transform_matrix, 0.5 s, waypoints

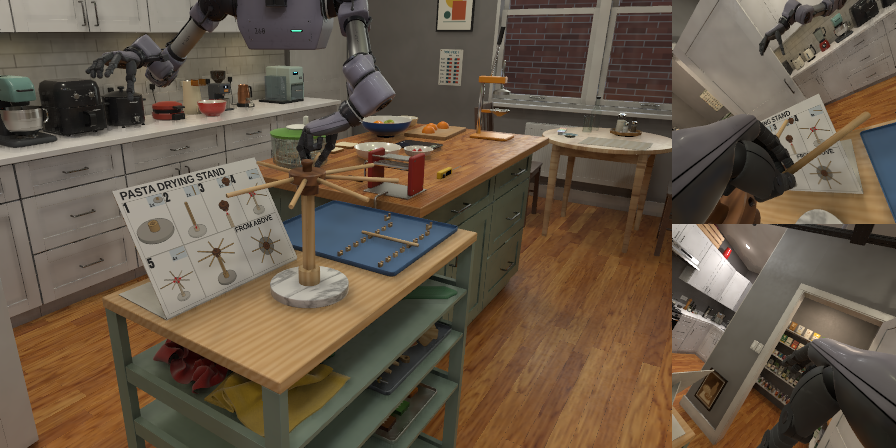R 470 -346 450, 62 9 -78, 79 -9 61, 96, tips 15 -12 123, 26 105 124, 5 106 125, -16 106 122, -40 102 103. L 581 231 291, 3 -23 -97, -7 97 -23, 5, tips 15 -38 124, 21 -57 126, 5 -57 125, -12 -43 56, -28 -40 51. Base. Camera 1816 537 592, -92 -19 -34, -20 98 0
right matrix: 0.011 0.786 0.618 0.470 0.992 -0.087 0.094 -0.346 0.128 0.612 -0.781 0.450; gripper: 0.096; thumb: 0.015 -0.012 0.123; index: 0.026 0.105 0.124; middle: 0.005 0.106 0.125; ring: -0.016 0.106 0.122; little: -0.040 0.102 0.103
left matrix: -0.997 -0.072 0.025 0.581 -0.076 0.971 -0.226 0.231 -0.008 -0.227 -0.974 0.291; gripper: 0.005; thumb: 0.015 -0.038 0.124; index: 0.021 -0.057 0.126; middle: 0.005 -0.057 0.125; ring: -0.012 -0.043 0.056; little: -0.028 -0.040 0.051
base: 0.000 0.000 0.000

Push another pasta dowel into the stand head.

left matrix: -0.996 -0.085 0.012 0.593 -0.086 0.970 -0.228 0.234 0.008 -0.228 -0.974 0.291; gripper: 0.000; thumb: 0.017 -0.055 0.118; index: 0.020 -0.048 0.122; middle: 0.005 -0.050 0.121; ring: -0.012 -0.042 0.056; little: -0.027 -0.040 0.051
